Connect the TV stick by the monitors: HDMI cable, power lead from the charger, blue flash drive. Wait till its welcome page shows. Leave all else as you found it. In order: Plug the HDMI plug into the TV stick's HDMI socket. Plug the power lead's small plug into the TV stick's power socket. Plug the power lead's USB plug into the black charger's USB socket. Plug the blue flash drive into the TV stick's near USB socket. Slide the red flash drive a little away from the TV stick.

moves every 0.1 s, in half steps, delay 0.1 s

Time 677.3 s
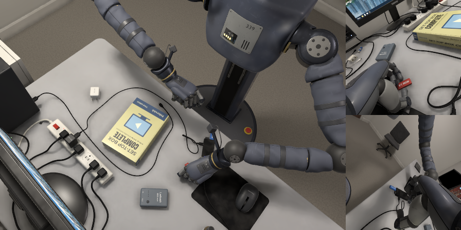C561 R531728384515595473588474460032t516515608i516579609m506543574r490540566l478540559e450669462 L534757332486597520586502551009t518471606i518436608m507457574r490460566l479461559e640694324

Lt500497500i500505500
L500498500i501505500
Lt500501501i500501500
Lt500499499i500502498m500500499r500500499
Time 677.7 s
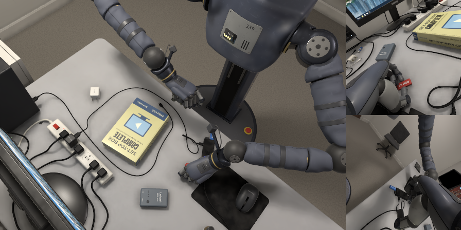C561 R531728384515595473588474460032t516515608i516579609m506543574r490540566l478540559e450669462 L533757332486597520586502552006t518469606i518440608m507457574r490460566l479461559e640694324

Lt501495498i501505497m500500497r500500497l500500497
Lt500493497i501506497
L498498501500498500500i501506497m500500497r500500497l501500497
L497492499500490500500t500493497i501508496m500500497r500500497l501499498
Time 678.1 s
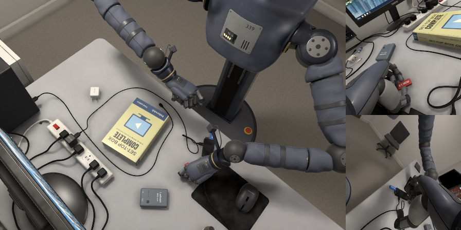C561 R531728384515595473588474460032t516515608i516579609m506543574r490540566l478540559e450669462 L533757332485597520585502552005t518468606i518440608m507457571r490460563l479461556e640695324

L494486499498482501500i502509496m500500497r500500497l501499498
L492488498500472500500m500500497r500500497l500500498
L491496496500466500500m500500497r500500497l500500498
L490498495500464500500
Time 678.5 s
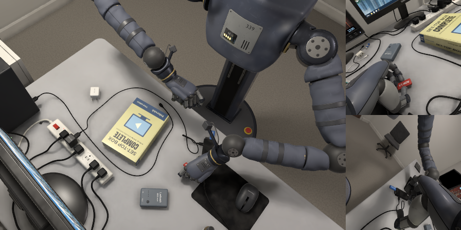C561 R531728384515595473588474460032t516515608i516579609m506543574r490540566l478540559e450669462 L532755332482597516574503568004t518468606i519440608m507457567r490460559l479460554e638698325

L489500497500464500500m500500497r500499498l500499498
L489500497500464500500e469524507
L489500497500466500500
L491500496499470498500m500499499r499499499l500499499
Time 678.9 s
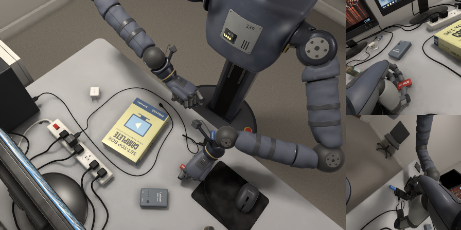C561 R531728384515595473588474460032t516515608i516579609m506543574r490540566l478540559e450669462 L529754331478597511553502585004t518468606i519440608m507457564r491460557l479459552e632704327

L493502497499476498500
L497508499500484500500
L497514499500490500500t501495498i501507497m500499499r500499499
Lt500498499i500502499m500500499r501500500
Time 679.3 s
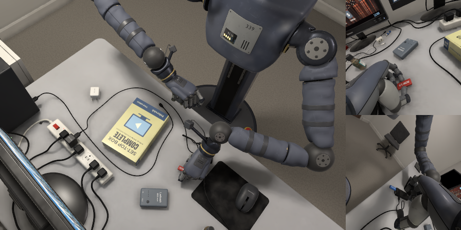C561 R531728384515595473588474460032t516515608i516579609m506543574r490540566l478540559e450669462 L528756330477597508541502591005t518468606i519440608m507456563r490459556l478458551e628708329

Lt500501500i500499500m500501500
Lt500502500i500498500m500501501r500501501
Lt500504501i500497499
Lt500505500i500496499
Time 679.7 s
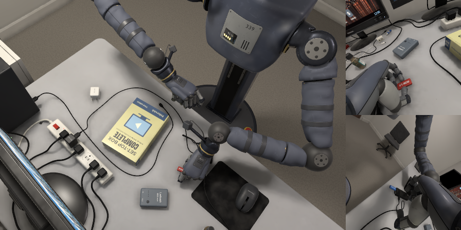C561 R531728384515595473588474460032t516515608i516579609m506543574r490540566l478540559e450669462 L528756330477597508540502591008t518470607i519438608m507456564r490459557l478458551e628708329

Lt499505500i499493500m500500505r500500503l500500503
Lm500500506r500501504l500502505
Li499497500m500500506r500500507l500501503
Lm500500506l501502505
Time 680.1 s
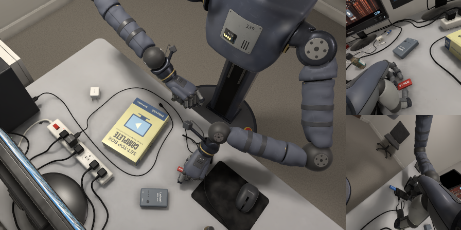C561 R531728384515595473588474460032t516515608i516579609m506543574r490540566l478540559e450669462 L528756330477597508541502591016t517475607i518431608m507457569r490460561l478459555e628708329

Ll501502503
Lr500500502l501501503
Ll500500502
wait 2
L500472500
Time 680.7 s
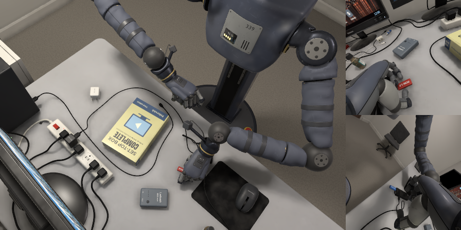C561 R531728384515595473588474460032t516515608i516579609m506543574r490540566l478540559e450669462 L528756330477597508541502591016t517475607i518431608m507457574r490460566l479461560e628708329

L502444499498504501500
L507436496494516501500e518464479
L512444493490526504500t499504500i499496500e532458480
L514452489490530506500t498511502i498489501e543460485
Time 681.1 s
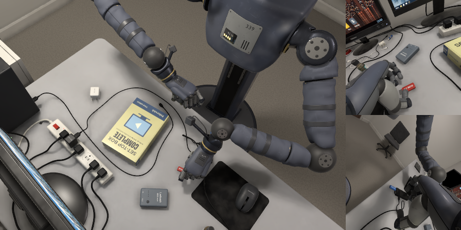C561 R530727384515595473588474460032t516515608i516579609m506543574r490540566l478540559e450669462 L529745329476597507548506588016t517475607i518431608m507457574r490460566l479461560e632701325

L514458489490530506500e545462488
L514460489489532505500
L514460489489532505500
L514460489490530506500
